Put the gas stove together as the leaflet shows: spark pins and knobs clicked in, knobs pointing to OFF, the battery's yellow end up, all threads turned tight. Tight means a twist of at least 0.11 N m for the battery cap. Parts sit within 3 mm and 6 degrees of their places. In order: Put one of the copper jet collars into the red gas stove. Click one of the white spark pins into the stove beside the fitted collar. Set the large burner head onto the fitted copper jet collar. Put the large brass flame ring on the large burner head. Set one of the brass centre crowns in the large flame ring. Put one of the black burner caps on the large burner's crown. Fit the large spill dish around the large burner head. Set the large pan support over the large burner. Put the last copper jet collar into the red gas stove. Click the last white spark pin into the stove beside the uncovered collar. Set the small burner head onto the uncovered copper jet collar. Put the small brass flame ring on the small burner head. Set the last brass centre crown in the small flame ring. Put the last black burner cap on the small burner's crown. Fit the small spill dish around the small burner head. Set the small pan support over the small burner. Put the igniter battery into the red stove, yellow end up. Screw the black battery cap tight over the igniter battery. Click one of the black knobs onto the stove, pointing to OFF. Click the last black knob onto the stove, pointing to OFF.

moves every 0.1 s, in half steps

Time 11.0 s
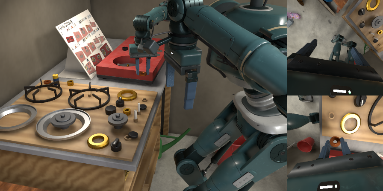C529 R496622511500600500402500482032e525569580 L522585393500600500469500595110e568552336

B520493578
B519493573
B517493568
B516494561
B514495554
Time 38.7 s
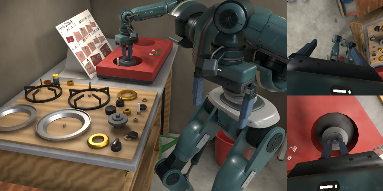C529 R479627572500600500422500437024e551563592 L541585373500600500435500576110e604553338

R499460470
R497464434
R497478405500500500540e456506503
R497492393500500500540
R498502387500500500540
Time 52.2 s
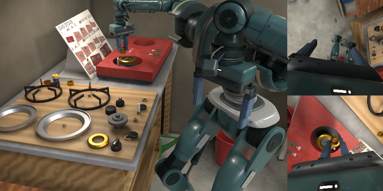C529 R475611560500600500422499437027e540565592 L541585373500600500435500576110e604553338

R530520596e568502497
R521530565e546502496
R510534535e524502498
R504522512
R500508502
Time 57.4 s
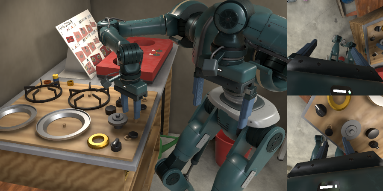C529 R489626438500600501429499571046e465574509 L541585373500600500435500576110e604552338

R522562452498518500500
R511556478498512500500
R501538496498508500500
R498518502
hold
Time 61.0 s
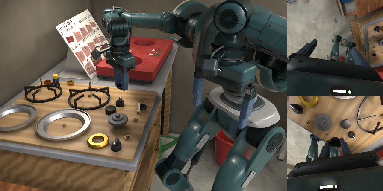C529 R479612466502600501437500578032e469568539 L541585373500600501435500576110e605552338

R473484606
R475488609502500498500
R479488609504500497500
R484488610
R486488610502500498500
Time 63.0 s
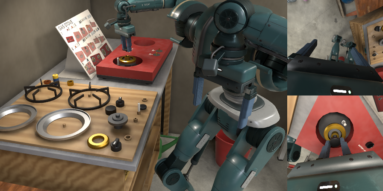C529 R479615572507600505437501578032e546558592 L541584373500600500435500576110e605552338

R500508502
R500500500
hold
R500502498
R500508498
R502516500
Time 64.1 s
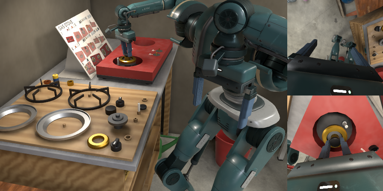C529 R479622572507600506437500578032e546558592 L541585373500600500435500576110e605552338

R500510500
hold
hold
R500502500500500500511
hold
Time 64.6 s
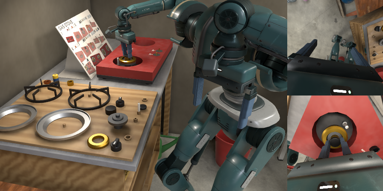C529 R479624572507600506437500578038e546558592 L541585373500600500435500576110e605552338

hold
hold
R500496498
R500478498e500506500
R494460491e496506501
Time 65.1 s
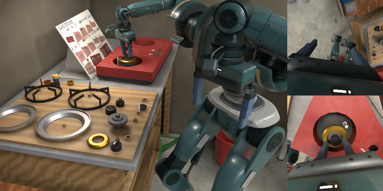C529 R479621572508600506437500578043e546558592 L541584373500600500435500576110e605552338

R482456466500502498500e470506501
R466464439498506498474
R454480416496508499500
R450492405494512499500
R447500401493514497500
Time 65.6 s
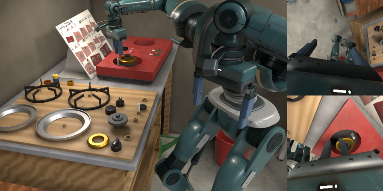C529 R470614555508600503442503581026e530560591 L541585373500600500435500576110e604552338

R447502399493514497500
R445504402492514499500
R447506401492516499500
R447510401492518499500
R447510399490518500500
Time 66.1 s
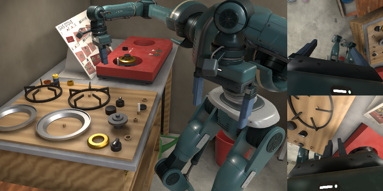C529 R455616526510599494456510589017e505566583 L541585373500600500435500576110e604552338

R445512400490518500500
R445514402492518501500e426518447
R445518402492518501500
R448518403490516502500
R448522403490516502500
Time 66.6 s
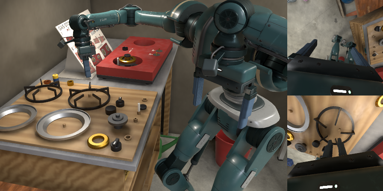C529 R442619503509598485469517593017e485572567 L541585373500600500435500576110e605552338

R448524403492516501500
R448526403492514501500
R448530405492514501500
R449538411494512503500
R454546420494510503500
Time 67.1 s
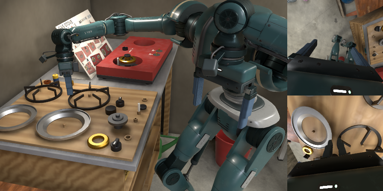C529 R428627477506597478481523595017e473577547 L541585373500600500435500576110e605552338

R469546448496508503500
R486542478
R495526497498502502500
hold
hold
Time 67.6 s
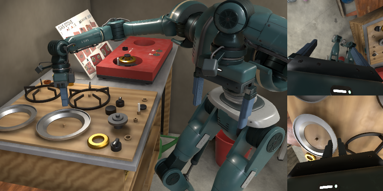C529 R424635470504597475485525596017e471581540 L541585373500600500435500576110e604552338

hold
R500500500
hold
R500508500
R500524502
R500532502
R502530498e499504496
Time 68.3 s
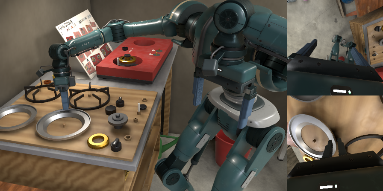C529 R424640470504597475485525596017e471583540 L541585373500600500435500576110e605552338

R501520496
hold
hold
R500502502500500498483
hold
R500504502
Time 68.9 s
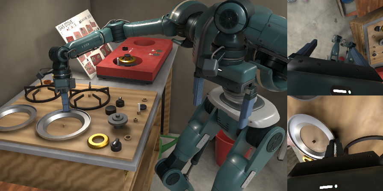C529 R424641470504597475485526595008e471583540 L541585373500600500435500576110e605552338

hold
hold
hold
R500490500
R500474500
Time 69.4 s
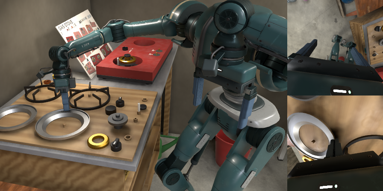C529 R424640470505597476485525596003e471582540 L541585373500600500435500576110e605552338

R498450498
R500432502
R509420517
R520418537498502500500
R536432561
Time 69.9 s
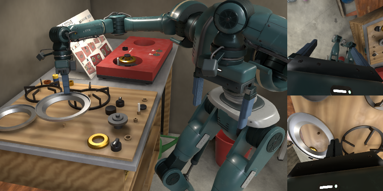C529 R426624474504597476485525596003e471576545 L541585373500600500435500576110e605552338

R548450581
R551464591498502498500
R554472594
R554476594
R552476595500502500500
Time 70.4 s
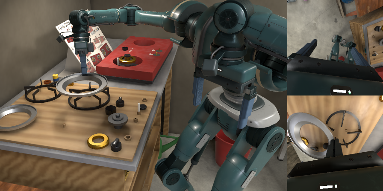C529 R441613500504597475487525596003e485571567 L541585373500600500435500576110e605552338

R550478597498504500500
R550480597498504498500
R551480599
R548482597500502498500
R547484600e595478545
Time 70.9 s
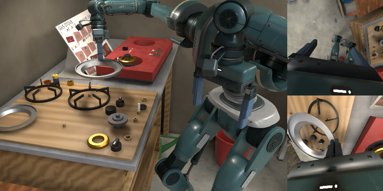C529 R454608526503597474489526596003e508565584 L541585373500600500435500576110e605552338

R547486602498504500500e597482537
R545486602e594490529
R545486600498504498500
R541490603
R539492603
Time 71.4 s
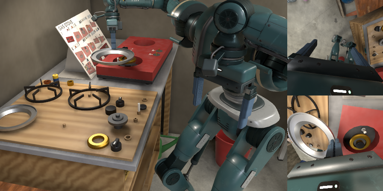C529 R465606550503596473492527596003e533561592 L541585373500600500435500576110e605552338

R537492603500504500500
R538494605
R536496606e551502500
R534496606500502500500e536504498
R527498601e526500498
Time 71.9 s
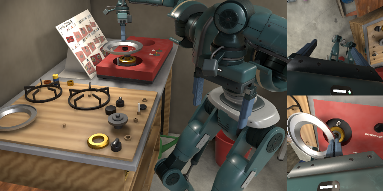C529 R475605581502596473494527596003e548560592 L541585373500600500435500576110e605552338

R523502591500502500500e516502499
R518512572
R513522555498502500500
R507526529
R502522510
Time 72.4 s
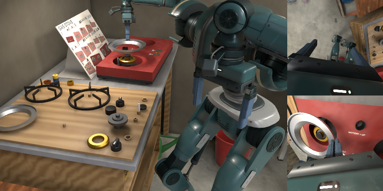C529 R479609595502596472495528596003e550561592 L541585373500600500435500576110e605552338

R500512502
R500504500
hold
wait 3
R500496498
hold
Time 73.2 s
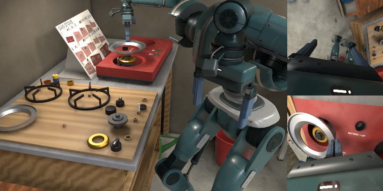C529 R479610595502596473495528596003e551561592 L541585373500600500435500576110e605552338

hold
hold
R502510500
R502522500
R502534500
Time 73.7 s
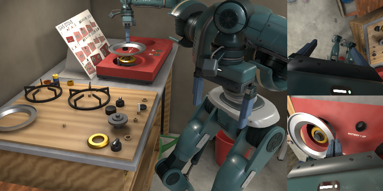C529 R479613595502596473495528596003e551561592 L541585373500600500435500576110e605552338

R502542500
R502544500
R502540498e500514500
R500532498498500500500e502512500
R500522500e502508500
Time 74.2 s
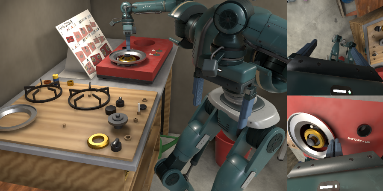C529 R479624595502596472495528596003e551564592 L541584373500600500435500576110e604553338

R500516500e502502500
R502516500e502504500
R500512500e502504500
R500510500500500500500e502502500
R500508500508500501500e506496499
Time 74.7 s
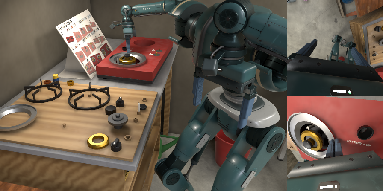C529 R480628595502596473495527596003e551564592 L541585373500600500435500576110e604552338

R500506498516500499500e506494499
R500502500512500500500
hold
hold
R500500500502500500500
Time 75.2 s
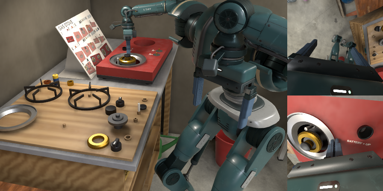C529 R480628595501598480495520598003e552564592 L541585373500600500435500576110e604552338

hold
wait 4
R502502502
hold
hold
hold
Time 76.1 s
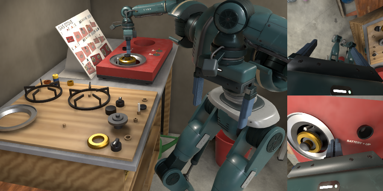C529 R480629595501598481495519598003e552564592 L541585373500600500435500576110e604552338

R500500500500500500511
hold
hold
hold
R500490500
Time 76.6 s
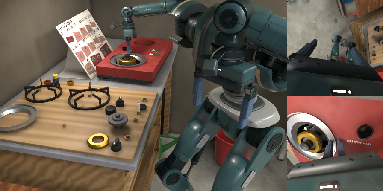C529 R480628595501598481495519598014e552564592 L541585373500600500435500576110e604552338

R499472496
R492456477
R483448448502502500500
R475452423504504499505
R471460410504504499500e476494502
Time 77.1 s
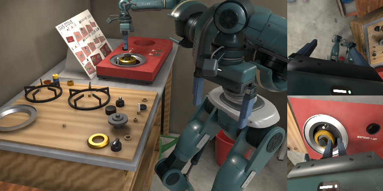C529 R476617583501599483497517599019e551560592 L541585373500600500435500576110e604552338

R468470404504506499500e466504504
R464480403504506499500
R460492403504506499500
R458500404504506501500
R454504406504508501500
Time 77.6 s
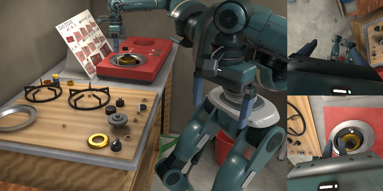C529 R466613558500599488502512599019e537560592 L541585373500600500435500576110e605552338

R452506407504508499500
R450510407506508499500
R450510407506508501500
R449510409506508501500
R447512411506508499500
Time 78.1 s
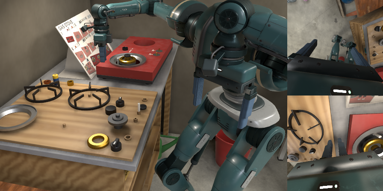C529 R452616533500600493510507599019e512564586 L541585373500600500435500576110e605552338

R445516412504506499500
R443520414504506501500
R443522414504506501500
R444524416506506499500
R444530420504506499500e427520425
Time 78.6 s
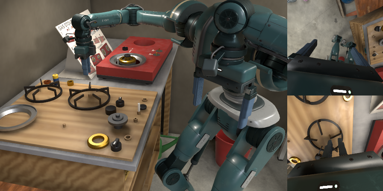C529 R438621513500600498515502599019e488572570 L541585373500600500435500576110e605552338

R445536424504506501500e437516425
R456538440
R476538465
R490530487500500500500
hold
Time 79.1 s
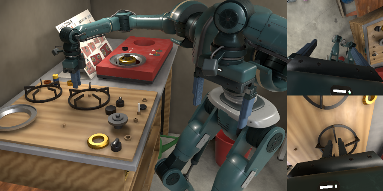C529 R429630500501600500518500598019e478576557 L541584373500600500435500576110e604552338

R500504500
hold
hold
R506516501500504500500
R512530502500508500500
R511534502
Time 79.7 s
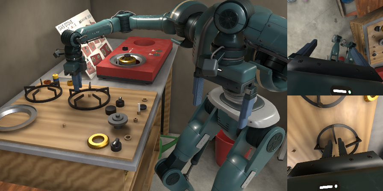C529 R430634500500600500520500598019e478577557 L541585373500600500435500576110e605552338

R504526501
R502514500
hold
R500500500
R500500500500500500481
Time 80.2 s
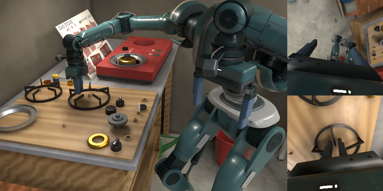C529 R431637500500600500521500598019e479578558 L541585373500600500435500576110e605552338

hold
hold
hold
hold
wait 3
R503480506
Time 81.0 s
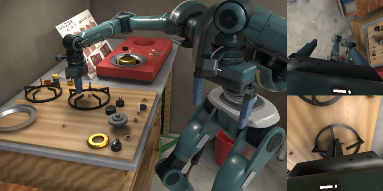C529 R431637500500600500521500598005e479578558 L541585373500600500435500576110e605552338

R510460514
R524440535
R539432554500502500500
R550436569
R553444574500502498500
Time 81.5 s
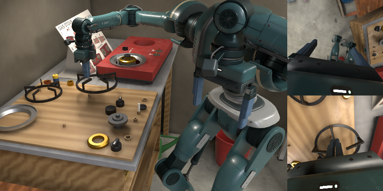C529 R440622513499600500522500598005e487572568 L541585373500600500435500576110e604552338

R553450578
R554450580500502498500
R554454582500504498500
R554458584
R553462587
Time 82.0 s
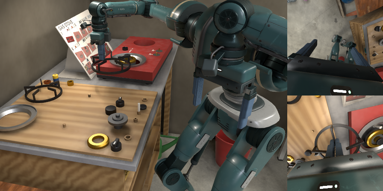C529 R453612532500600500524500597005e507565584 L541585373500600500435500576110e604552338

R549464589500502498500e585488537
R546470592e588490530
R544478594502504498500e587488524
R540482597e584490519
R534484598e575494512
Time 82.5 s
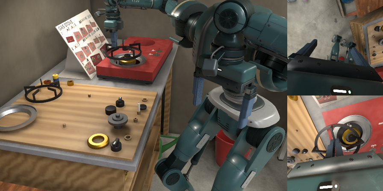C529 R465605557500600500526500597005e530562591 L541584373500600500435500576110e605552338

R528492595500502498500e560498506
R520502584
R511516555
R504526526
R501520506
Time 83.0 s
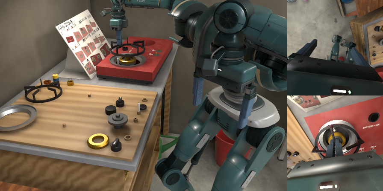C529 R470609575501600500527500596005e541561592 L541585373500600500435500576110e605552338

R500506500
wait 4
R500496498
hold
hold
hold
R502518502500502500500
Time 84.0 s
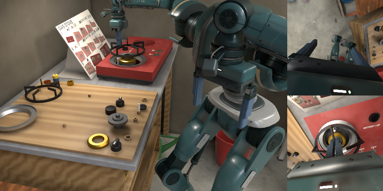C529 R469609574501600500527500596005e541561592 L541585373500600500435500576110e605552338

R502538502
R504546501500500500500
R502540502
R502528502
R500516500
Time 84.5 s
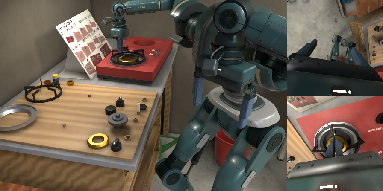C529 R470619575500600500527500596005e543561592 L541585373500600500435500576110e605552338

R500510500
R500506498
R502502500e504508501
R502500500
hold
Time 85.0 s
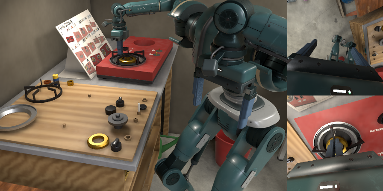C529 R470621575500600500527500596005e542562592 L541585373500600500435500576110e605552338

hold
R500500500500500502510
hold
hold
hold
R500498500
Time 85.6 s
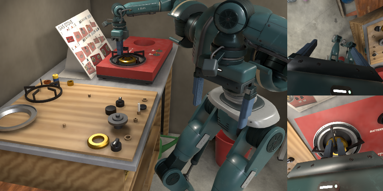C529 R470621575500600500527500596015e543562592 L541585373500600500435500576110e604552338

R500480498
R499460492
R496454466500502502500
R494460436501504504531
R488474413503506506500
